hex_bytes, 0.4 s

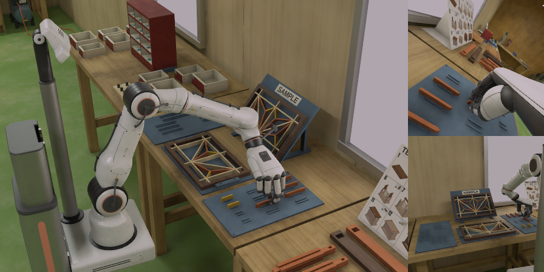R 220 1210 1587, 5 99 -10, 46 -11 -88, 0, tips 21 56 176, 33 77 178, 9 78 178, -14 57 90, -30 56 81. Base. Camera 1233, -1 51 86, 100 2 0

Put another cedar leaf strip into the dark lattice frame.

7FD8037DE800800800FFF80181D7F47FF7E67EE7FF7EE7F77FC80A7B27FC8167C3800800800
